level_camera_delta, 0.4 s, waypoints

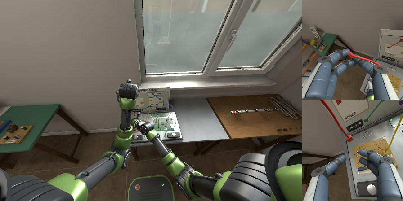R -146 755 451, -24 74 62, 93 35 -6, 31, tips 0 -24 146, 12 24 146, -12 23 147. L -203 481 482, -68 56 47, 73 52 44, 0, tips 0 7 142, 12 -14 148, -12 4 141. Base. Camera 1668, 0 74 67, 100 0 0

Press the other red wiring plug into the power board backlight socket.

R502482537467497493499t500500500i500500500m500499499 L500500500499499499500t500476485i500529486m500511493 B500501500
